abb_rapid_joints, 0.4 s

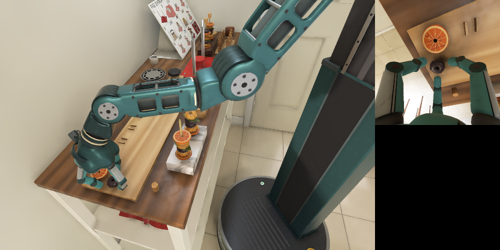R joints 11 28 63 12 -53 161, 597 -79 873, 0 0 -100, -100 -7 0, 50, tips 0 -34 152, 29 17 152, -28 16 152. Torso joints 783. Base. Camera 478 296 1356, -20 -70 -69, -94 34 -7
MoveAbsJ [10.6,28.1,63.1,11.8,-52.6,161.4], vmax, fine, tool0;
g_MoveTo 50.2;
Set_thumb [0.0,-34.0,151.7];
Set_index [28.9,16.7,152.0];
Set_middle [-28.5,16.5,152.2];
Set_torso [783.3];
Set_base [0.0,0.0,0.0];

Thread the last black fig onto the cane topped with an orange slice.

MoveAbsJ [10.6,28.2,61.6,12.0,-51.2,161.1], vmax, fine, tool0;
g_MoveTo 39.1;
Set_thumb [0.0,-28.3,151.9];
Set_index [23.2,13.7,152.2];
Set_middle [-22.5,13.3,152.4];
Set_base [-0.2,0.0,0.0];
